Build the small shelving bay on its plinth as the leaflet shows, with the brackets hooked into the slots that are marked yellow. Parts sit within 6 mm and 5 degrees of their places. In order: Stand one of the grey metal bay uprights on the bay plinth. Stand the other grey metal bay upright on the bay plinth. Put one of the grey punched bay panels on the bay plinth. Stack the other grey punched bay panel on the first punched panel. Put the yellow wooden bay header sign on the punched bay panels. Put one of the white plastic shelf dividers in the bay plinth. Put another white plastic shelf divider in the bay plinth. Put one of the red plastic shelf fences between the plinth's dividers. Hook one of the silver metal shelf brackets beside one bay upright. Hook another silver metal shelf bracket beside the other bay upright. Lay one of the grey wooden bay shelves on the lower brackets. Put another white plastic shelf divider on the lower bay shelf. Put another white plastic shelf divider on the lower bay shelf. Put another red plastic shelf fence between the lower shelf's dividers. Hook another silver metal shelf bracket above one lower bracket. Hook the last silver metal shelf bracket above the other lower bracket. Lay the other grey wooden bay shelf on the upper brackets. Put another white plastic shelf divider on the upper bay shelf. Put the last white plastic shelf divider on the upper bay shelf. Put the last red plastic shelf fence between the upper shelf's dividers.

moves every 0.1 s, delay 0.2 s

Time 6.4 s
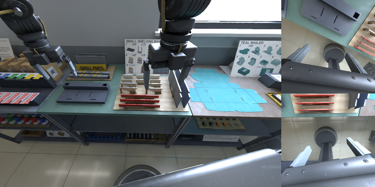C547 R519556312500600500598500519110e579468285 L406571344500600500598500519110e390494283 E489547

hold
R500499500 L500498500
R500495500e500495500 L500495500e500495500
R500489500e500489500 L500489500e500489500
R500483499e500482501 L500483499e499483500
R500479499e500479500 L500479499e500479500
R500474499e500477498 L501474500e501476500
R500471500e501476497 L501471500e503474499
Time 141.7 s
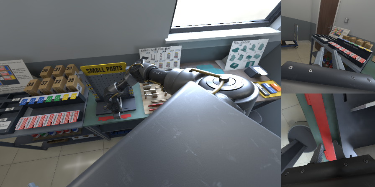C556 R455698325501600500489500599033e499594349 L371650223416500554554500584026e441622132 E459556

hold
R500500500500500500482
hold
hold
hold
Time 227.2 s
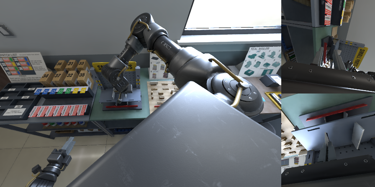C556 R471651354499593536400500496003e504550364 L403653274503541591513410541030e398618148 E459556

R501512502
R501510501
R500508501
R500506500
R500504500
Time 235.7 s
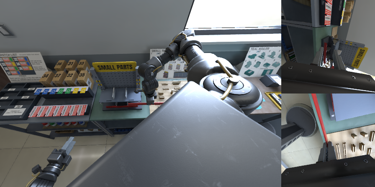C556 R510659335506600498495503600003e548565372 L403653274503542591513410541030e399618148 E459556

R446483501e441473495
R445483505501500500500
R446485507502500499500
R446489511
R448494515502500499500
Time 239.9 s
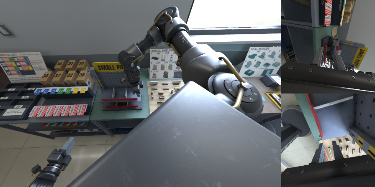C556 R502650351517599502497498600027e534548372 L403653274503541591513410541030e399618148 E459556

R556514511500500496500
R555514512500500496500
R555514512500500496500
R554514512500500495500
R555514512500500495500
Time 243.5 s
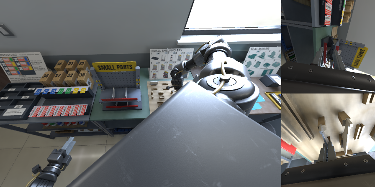C556 R590687371541591501496500600003e590569360 L403653274503541591513410541030e399618148 E459556

R498464500500499500500
R493463498499497500500
R477465495498493501500
R460469492497489501500
R448474491497487502500e478494514
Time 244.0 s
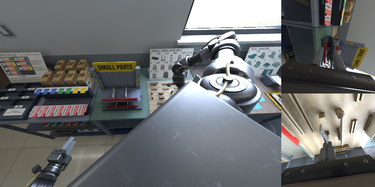C556 R588673370540592502494501600003e596562357 L403653274503541591513410541030e398618148 E459556

R444478490496486502500
R442480490497486502500
R443481489497487501500e457494521
R444482489498487502500e449488521
R444482490498487502500e445482520
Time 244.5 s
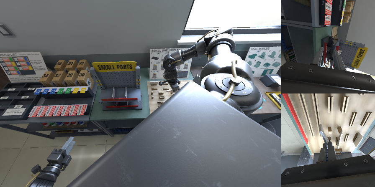C556 R563661366536593506472504596003e582559365 L403653274503541591513410541030e399617148 E459556

R443482490499486502500e440477518
R443481490499486502500e440479513
R444481490500486502500e440480508
R444482490500486502500e441480504
R444483490500486501500e439483500
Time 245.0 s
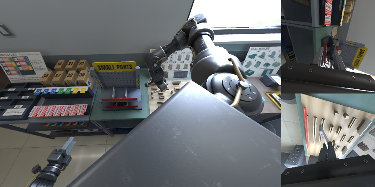C556 R535652361531594512450505586003e554549373 L403653274503542591513410541030e399618148 E459556

R443484490500485501500e439479496
R442484490500485502500e440476491
R442484491501485502500e445480488
R441484491501485501500e450485487
R442485491501485501500e452488484
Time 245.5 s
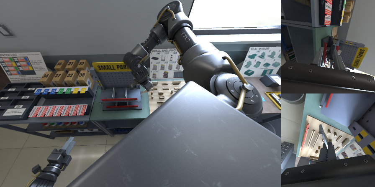C556 R507644356524595519430503571003e524539370 L403653274503541591513410541030e399618148 E459556

R442487492502485501500e455489483
R441488492502484502500e455490479
R440489492502484501500e452482473
R440490492502484501500e453483470
R440491492503483501500e458489471
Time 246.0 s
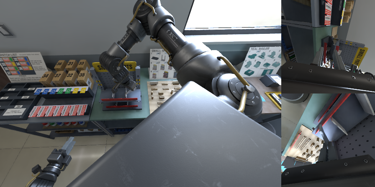C556 R478637352517595527414500551003e501533360 L403653274503542591513410541030e398618148 E459556

R439493493503483501500e462496472
R441495495503483500500
R440498497504483500500
R440501498504482500500e469511473
R441504501504482500500
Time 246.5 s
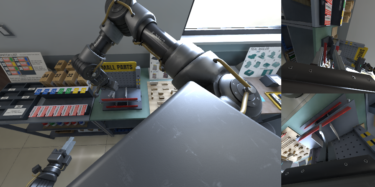C556 R448634349508593535403499524003e481531346 L403653274503541591513410541030e399618148 E459556

R450506508504483499500
R462508514504486499500
R479506512502491500500e494514496
R493503507e499508501
hold
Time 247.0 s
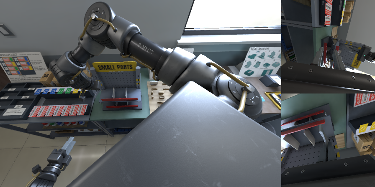C556 R424636352499591542400500498003e471538336 L403653274503541591513410541030e399618148 E459556

hold
R501499500501500500500
hold
hold
R501500502
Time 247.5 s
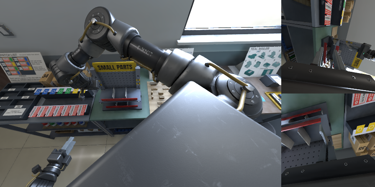C556 R423637353498591542400500496003e471538337 L403653274503541591513410541030e399618148 E459556

R501500504
R501500506500501500500
R500500507
R500500508
R500500508
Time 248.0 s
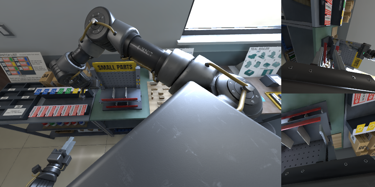C556 R423637354498591542400500496003e471538337 L403653274503541591513410541030e398618148 E459556

hold
hold
hold
R500502500
R500504500
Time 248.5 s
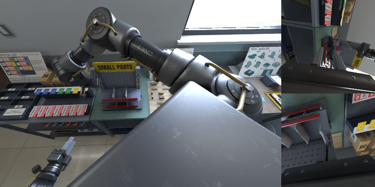C556 R423637357499591542400500497003e472539338 L403653274503541591513410541030e399618148 E459556

R500507501
R500508501e501511503
R500508500e501510503
hold
R500505502
